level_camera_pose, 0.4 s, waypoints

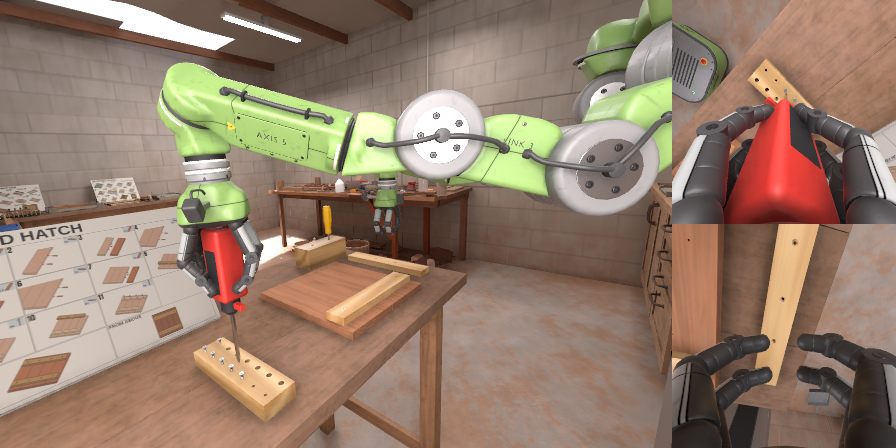R 158 256 980, 0 100 0, 46 0 89, 24, tips 18 -20 130, 18 20 131, -18 20 131, -18 -20 131. L -171 172 425, 3 100 1, -100 3 -7, 18, tips 20 16 144, 18 -18 145, -18 -17 145, -18 18 145. Base. Camera 364, -1 21 98, 100 6 0
R540564495500600500546500589024t500500500i500500500m500500500r500500500 L457543356503600501400503493018t500500500i500500500m500500500r500500500 B500500500

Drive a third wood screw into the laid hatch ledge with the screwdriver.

R539564495500600500546500589024t500500501i500501500 L458543357503600501400503493004t497470483i504544470m500543471r500457472
